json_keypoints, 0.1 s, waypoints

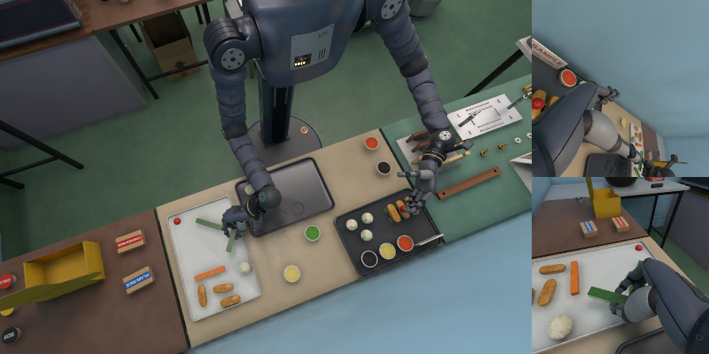R 478 -403 69, 48 -34 -81, -58 -82 0, 6, tips 15 31 124, 16 59 126, 6 44 67, -10 40 59, -22 40 54. L 570 152 222, 4 -99 9, -93 0 36, 96, tips 15 12 123, 21 -106 124, 4 -106 125, -13 -107 122, -28 -104 102. Base. Camera 620 -319 1041, -29 10 -95, 36 93 -1
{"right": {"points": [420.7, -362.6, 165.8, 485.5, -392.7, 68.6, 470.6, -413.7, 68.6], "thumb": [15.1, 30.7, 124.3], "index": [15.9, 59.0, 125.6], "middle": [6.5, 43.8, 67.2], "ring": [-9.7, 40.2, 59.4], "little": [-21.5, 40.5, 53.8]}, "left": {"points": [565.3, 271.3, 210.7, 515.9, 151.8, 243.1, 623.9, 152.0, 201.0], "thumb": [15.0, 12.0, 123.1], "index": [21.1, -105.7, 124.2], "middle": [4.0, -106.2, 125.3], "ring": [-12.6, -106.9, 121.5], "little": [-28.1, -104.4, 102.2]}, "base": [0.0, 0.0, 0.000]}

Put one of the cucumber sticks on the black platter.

{"right": {"points": [401.4, -341.4, 172.8, 470.3, -358.2, 75.4, 463.0, -376.7, 75.5], "thumb": [16.1, 38.2, 122.6], "index": [16.8, 52.1, 123.5], "middle": [6.5, 44.3, 65.0], "ring": [-9.7, 40.2, 59.6], "little": [-21.4, 40.8, 52.6]}, "left": {"points": [565.3, 271.4, 210.8, 516.0, 151.9, 243.1, 624.1, 152.2, 200.9]}}
